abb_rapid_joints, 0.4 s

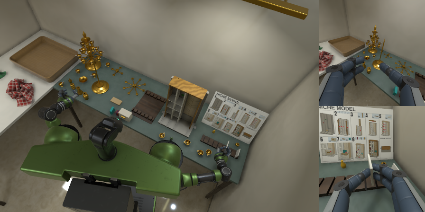R joints 73 9 83 72 -87 9, 424 -682 908, 83 -47 -30, -45 -88 13, 0, tips 0 -9 144, 12 7 146, -12 7 146. L joints 49 11 141 70 -97 76, 501 435 1222, 91 25 -35, 26 -96 -1, 34, tips 0 26 145, 12 -25 147, -12 -25 146. Torso joints 633. Base. Camera -217 -183 2276, 56 2 -83, 14 -99 6
T_ROB_R: MoveAbsJ [73.3,8.6,83.5,71.6,-86.8,9.1], vmax, fine, tool0;
T_ROB_R: g_MoveTo 0.0;
T_ROB_R: Set_thumb [0.0,-9.4,144.2];
T_ROB_R: Set_index [11.5,6.8,145.9];
T_ROB_R: Set_middle [-11.5,6.6,146.0];
T_ROB_L: MoveAbsJ [48.8,11.0,141.2,69.9,-97.0,76.0], vmax, fine, tool0;
T_ROB_L: g_MoveTo 33.7;
T_ROB_L: Set_thumb [0.0,25.6,145.2];
T_ROB_L: Set_index [11.5,-25.1,146.8];
T_ROB_L: Set_middle [-11.5,-25.2,146.5];
Set_torso [633.0];
Set_base [0.0,0.0,0.0];

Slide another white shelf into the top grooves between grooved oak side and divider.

T_ROB_R: MoveAbsJ [58.8,-6.1,112.9,51.7,-79.3,18.0], vmax, fine, tool0;
T_ROB_R: Set_thumb [0.0,11.6,133.1];
T_ROB_R: Set_index [11.5,-10.1,137.6];
T_ROB_R: Set_middle [-11.5,-9.5,137.7];
T_ROB_L: MoveAbsJ [48.9,11.0,141.2,70.0,-97.0,76.0], vmax, fine, tool0;
T_ROB_L: g_MoveTo 33.6;
T_ROB_L: Set_thumb [0.0,25.7,145.1];
T_ROB_L: Set_index [11.5,-25.2,146.7];
T_ROB_L: Set_middle [-11.5,-25.3,146.4];
Set_base [0.0,0.1,0.0];
